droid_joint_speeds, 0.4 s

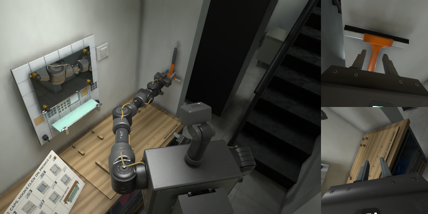R joints 15 26 -67 134 67 -58 -151, 477 -137 134, 88 24 -42, -8 -79 -61, 30. L joints 80 -1 -87 49 8 -2 -100, 812 -143 385, 69 -72 6, 72 70 1, 48. Torso joints 768. Base. Camera -393 324 1315, 67 -24 -70, -23 -97 12

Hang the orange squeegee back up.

[0.02, 0.04, -0.02, 0.00, -0.03, 0.00, 0.07, 0.72, 0.05, 0.51, -0.08, 0.92, 0.02, -0.42, 0.03, 0.56, -0.001, 0.000, 0.000, 0.000]
